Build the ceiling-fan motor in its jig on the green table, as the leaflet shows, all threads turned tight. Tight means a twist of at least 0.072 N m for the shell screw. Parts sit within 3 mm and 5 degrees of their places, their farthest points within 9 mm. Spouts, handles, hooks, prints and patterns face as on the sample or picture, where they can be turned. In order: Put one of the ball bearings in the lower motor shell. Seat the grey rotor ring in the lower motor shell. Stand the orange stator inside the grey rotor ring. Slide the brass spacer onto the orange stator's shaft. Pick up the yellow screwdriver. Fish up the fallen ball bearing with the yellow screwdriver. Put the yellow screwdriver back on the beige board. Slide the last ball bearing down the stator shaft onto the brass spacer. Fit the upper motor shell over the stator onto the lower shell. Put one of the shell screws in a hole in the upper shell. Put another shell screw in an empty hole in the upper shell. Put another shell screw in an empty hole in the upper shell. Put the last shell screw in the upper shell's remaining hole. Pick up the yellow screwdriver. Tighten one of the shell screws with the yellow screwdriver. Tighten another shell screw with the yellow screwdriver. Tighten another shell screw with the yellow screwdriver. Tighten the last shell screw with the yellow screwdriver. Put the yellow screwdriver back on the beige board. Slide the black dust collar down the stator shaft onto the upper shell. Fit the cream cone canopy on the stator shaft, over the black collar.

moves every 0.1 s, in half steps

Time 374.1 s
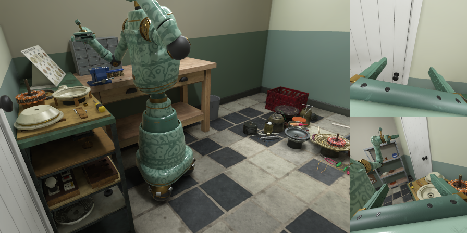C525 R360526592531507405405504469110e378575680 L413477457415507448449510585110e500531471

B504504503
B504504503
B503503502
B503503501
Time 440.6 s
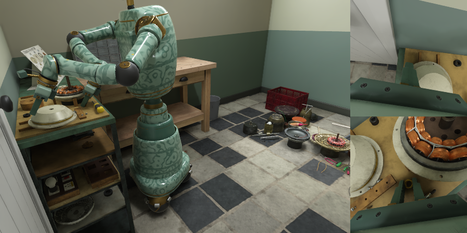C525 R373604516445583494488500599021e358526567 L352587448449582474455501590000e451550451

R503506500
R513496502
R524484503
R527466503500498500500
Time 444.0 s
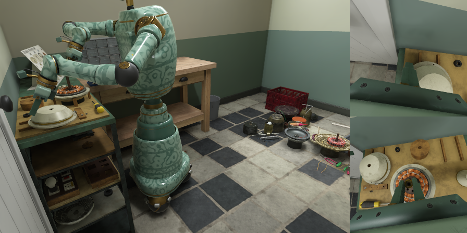C525 R351565535458583463434500575021e333512616 L352587448450582474455501590000e451550451

R501516502
R501528502
R501538502
R501542502
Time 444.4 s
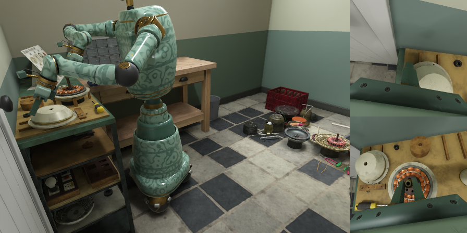C525 R351571535458583463434501575021e333516615 L352587447450582474455501590000e451550451

R501544502
R501542502
R501536502
R501532502
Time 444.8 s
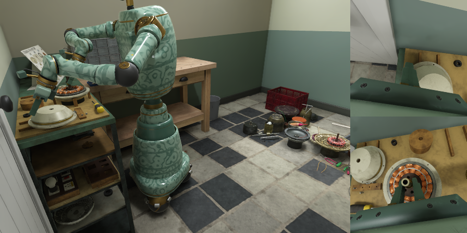C525 R351579535458583463434501575021e333523615 L352587447450582474455501590000e451550451

R501526502
R501518502
R501510502
R501504502
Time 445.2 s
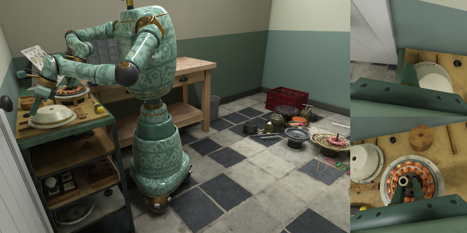C525 R351584535458583463434501575021e334526615 L352587447450582474455501590000e451550451

hold
hold
R501500502
hold
hold
R501500502500500500530
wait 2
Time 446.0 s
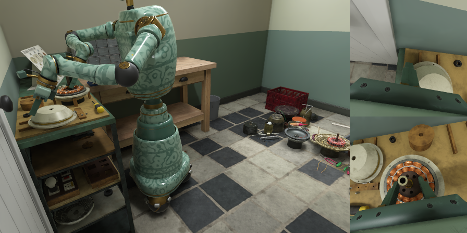C525 R351584535458583463434501575051e334526615 L352587448450582474455501590000e451550451

hold
hold
R503494500
R507488505
R515484511502500499500
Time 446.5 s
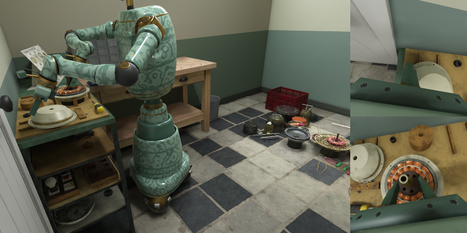C525 R352582536458583463434501575051e334525615 L352587448450582474455501590000e451550451

R527482516505496496500
R544482523508490493500
R559488531515484490500
R571500539522476486500
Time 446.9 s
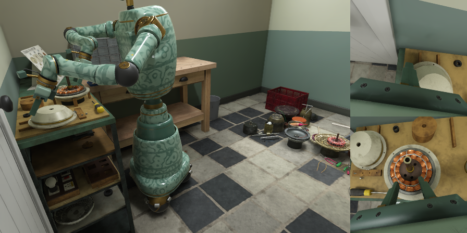C525 R362580542466588466428499569051e333521615 L352587448450582474455501590000e451550451

R578508541527472482500
R581514544528470478500
R581516544528470478500
R579518542527470479500
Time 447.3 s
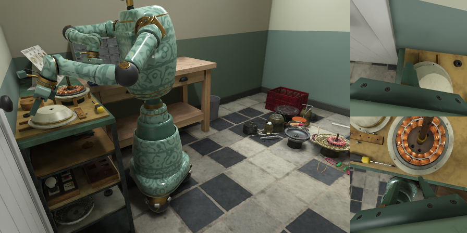C525 R379582551486597480414498551051e334519612 L352587448450582474455501590000e451550451

R571520539524474482500e507516475
R562522534521480484500
R545518524515486490500
R529512515509492495500
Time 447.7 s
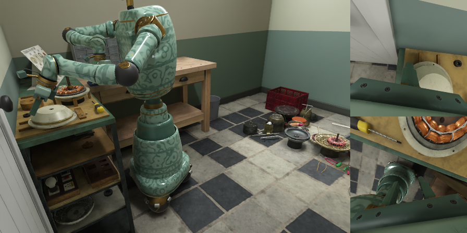C525 R391587558497600492408500538051e335522606 L352587448450582474455501590000e451550451

R515506508
hold
hold
hold
hold
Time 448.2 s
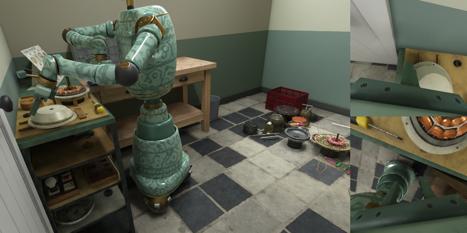C525 R392587558498600493407500538051e335522605 L352587448450582474455501590000e451550451

L509496508502498499540
L517494517504496499540
L528494526511488498540
L539494535522478494520
